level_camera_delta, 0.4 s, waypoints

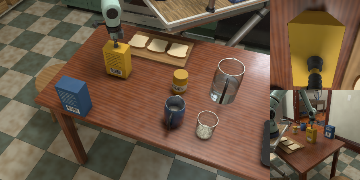R -124 744 940, 0 100 0, 11 0 99, 0. Camera 924, -3 75 66, 100 4 0

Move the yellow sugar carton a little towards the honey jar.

R500508499500500500500
